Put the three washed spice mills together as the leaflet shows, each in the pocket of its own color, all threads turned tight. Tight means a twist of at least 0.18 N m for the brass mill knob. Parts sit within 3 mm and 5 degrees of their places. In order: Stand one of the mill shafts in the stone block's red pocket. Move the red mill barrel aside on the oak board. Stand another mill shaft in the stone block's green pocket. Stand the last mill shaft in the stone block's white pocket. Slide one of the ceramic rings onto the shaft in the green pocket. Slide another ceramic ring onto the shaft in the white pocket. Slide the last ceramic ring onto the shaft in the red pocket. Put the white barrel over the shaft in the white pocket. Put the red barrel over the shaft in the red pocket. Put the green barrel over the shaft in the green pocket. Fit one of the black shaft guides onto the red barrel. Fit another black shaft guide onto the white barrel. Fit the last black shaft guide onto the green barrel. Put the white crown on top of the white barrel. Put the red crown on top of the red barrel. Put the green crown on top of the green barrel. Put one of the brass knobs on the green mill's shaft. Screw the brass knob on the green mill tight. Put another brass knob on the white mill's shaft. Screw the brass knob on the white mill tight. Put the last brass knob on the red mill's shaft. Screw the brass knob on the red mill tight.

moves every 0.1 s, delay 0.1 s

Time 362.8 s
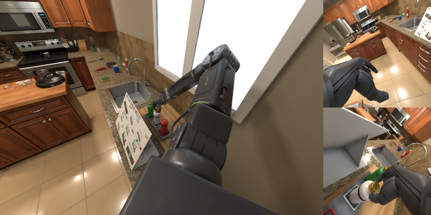C542 R489630387501600500425501566016t512520604i512560605m506537553r491534548l482534543e545531342 L375590187518597518571500430037t512495604i513427606m505463562r491466555l482467550e436565112 E435542

R498499498500439501500m499500505l500499503
R501500497499435499500t501499500m499500505r500501503
R502500497499433499500t501500500m500500502l500500501
R503500497499433499500m500500502r500500502l500500501
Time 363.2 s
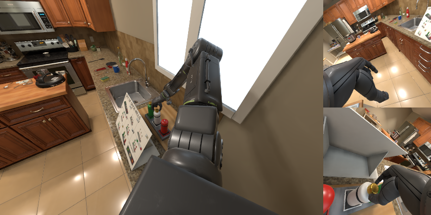C542 R488629388499600502400499506018t512518605i512560605m505537559r492534552l482533547e532529347 L375590187518597518571500430037t512495604i513427606m505463562r491466555l482467550e436565112 E435542

R504500498500433499500t500501500l500500501
R504500499500448499500l500500501
R503500499499468499500m500500501r500500501l501500501
Rl501500501
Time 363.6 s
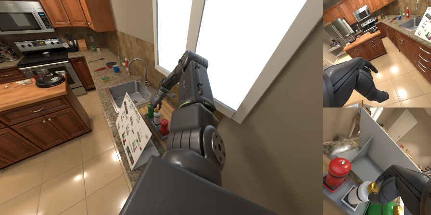C542 R488630387500600501421500439017t513518605i512560605m505536561r492534554l482533548e525539350 L375590187518597518571500430037t512495604i513427606m505463562r491466555l482467550e436565112 E435542

Rm500500501r500500501l500500501
Rl500500502
Rr500499501
R501499499500501501500t500504500i500495500
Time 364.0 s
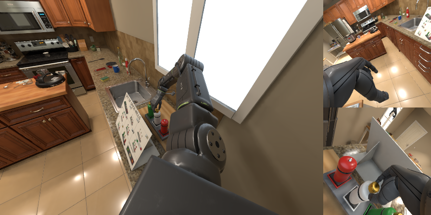C542 R488630387500600500429500429017t513519605i512560605m505536562r492534555l482533549e523541351 L376590187518597518571500430037t512495604i513427606m505463562r491466555l482467550e436565112 E435542

R501499499500502501500t500505500i500494500
R501499498500503501500t499505500i500494500
R501499498500504500500t499505500i500499500
R501499498500511500500t500504499i501494499
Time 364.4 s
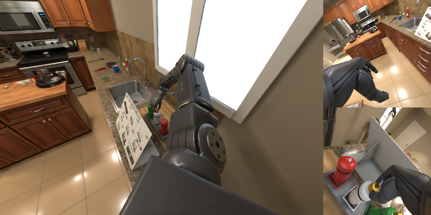C542 R488630387500600500428500431012t513522605i512557606m505536562r492534555l482533550e523541351 L375590187518597518571500430037t512495604i513427606m505463562r491466555l482467550e436565112 E435542

R501499499500529500500t501510497i502489497m500500498r500500498l500500498e513484495
R500499499500549500500t503515495i503483494m500500497l501500498
R500499499500564500500t503516495r500500497
R501498499500572501500t503517495i502484495m500500497l501500498
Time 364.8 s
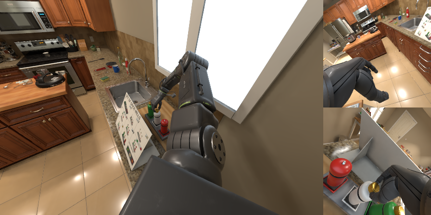C542 R488630387500600500413500450010t512523604i513554605m505536560r492534554l482533549e527537349 L376590187518597518571500430037t512495604i513427606m505463562r491466555l482467550e436565112 E435542

R503498499500575501500i501485495r500500498
R504499499500574500500m500500497r500500498l500500498
R505499498499568499500t504517495i502485495r500500498l500500498
R504500497498561499500e550520486
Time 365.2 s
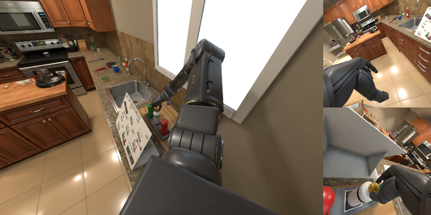C542 R488630388499600501404498528010t512523604i513554605m505536557r492534552l483533547e537528345 L375590187518597518571500430037t512495604i513427606m505463562r491466555l482467550e436565112 E435542

R502500496498559500500m500500498r500500498l500500498e542530490
R500499497499563500500
R498499499500569500500
R498498500501573500500m500501498r500501498l500501499
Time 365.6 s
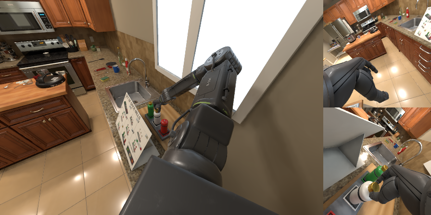C542 R489630387500600499444501583010t513523604i513554605m505536555r492533549l482533545e550535341 L375590187518597518571500430037t512495604i513427606m505463562r491466555l482467550e436565112 E435542

R498498500501564500500
R499498500501543499500
hold
hold
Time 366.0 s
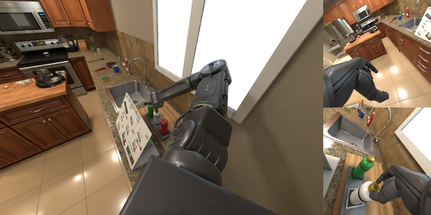C542 R488630387499600499511501599010t513523604i513554605m505537553r492534548l482534544e548545344 L375590187518597518571500430037t512495604i513427606m505463562r491466555l482467550e436565112 E435542

R501499500501502500500r500501499l500501499
hold
hold
hold
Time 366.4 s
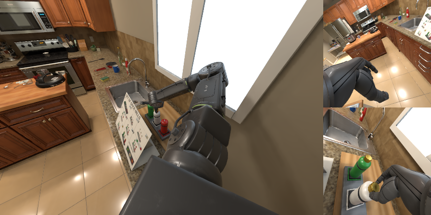C542 R488630387500600500518500598010t513523604i513554605m505537553r492535547l482535543e547547345 L375590187518597518571500430037t512495604i513427606m505463562r491466555l482467550e436565112 E435542

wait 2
R501499500500499500500t502509498i501492498r500501500
R501499500500495500500t500501500i500499500r500501500
R501499500500483500500t500499500i500501500r500499500
R501499499500469500500t500499500i500501500r500499500
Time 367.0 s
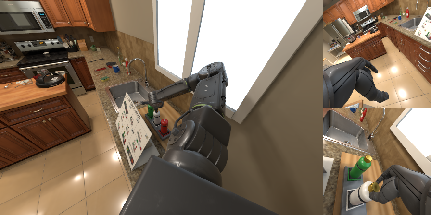C542 R488630387500600500516500599011t512522605i512555606m505537553r492536547l482535543e547547345 L375590187518597518571500430037t512495604i513427606m505463562r491466555l482467550e436565112 E435542

R501499499500454500500t500498500i500502500
R501499499500443500500t500498500i500502500
R502499499500436500500t500497500i500503500
R503499499500434500500
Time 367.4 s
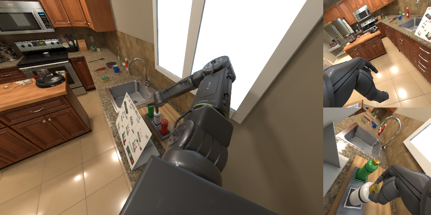C542 R488630387500600500475500597016t512519605i512557606m505537553r492535547l482535543e550540343 L375590187518597518571500430037t512495604i513427606m505463562r491466555l482467550e436565112 E435542

R502498500501439501500t500499500m500499503r500500502l500500501
R500497501501446502500m500499506r500499503l501498505e456469510
R498498501501451502500t500501500m500499507r500499506l500499504
R498499498500448501500m500500505l501498503
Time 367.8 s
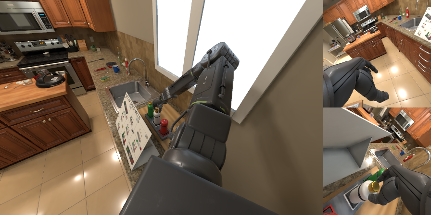C542 R488630387500600501420500560018t512518605i512560606m505536556r492534549l482534544e544529343 L375590187518597518571500430037t512495604i513427606m505463562r491466555l482467550e436565112 E435542

R500501497499442500500m500501504l500499502e464507513
R502500497499436500500m500500502r500500502l500500501
R502500497499433499500m500500502l500500502
R503500498500433499500r500500502
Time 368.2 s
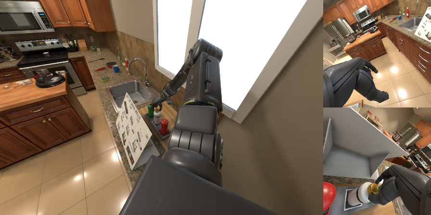C542 R488630387499600501400499502018t512518605i512560606m506536561r492534553l482533548e532529347 L375590187518597518571500430037t512495604i513427606m505463562r491466555l482467550e436565112 E435542

R503500499500435499500e472535513
R504500499499452500500l500500501
R503500498499472500500
hold
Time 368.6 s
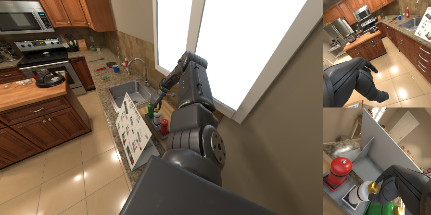C542 R488630387500600501423501437017t512518605i512560606m506536562r492534555l482533549e524539350 L375590187518597518571500430037t512495604i513427606m505463562r491466555l482467550e436565112 E435542

hold
hold
hold
R500499499500502500500t500506500i500493500
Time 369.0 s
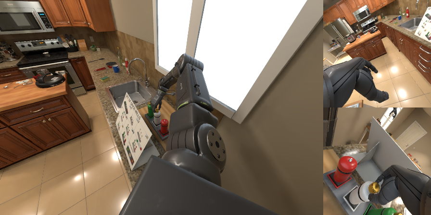C542 R488630387500600500429500429017t512518605i512560606m506536562r492534555l482533550e522541351 L376590187518597518571500430037t512495604i513427606m505463562r491466555l482467550e436565112 E435542

R500499499500503500500
R500499498500504500500t500506500i500493500
R501499498500508500500t500503499i501495499
R501499499500525500500t501509497i502490497m500500499r499500499l500500499
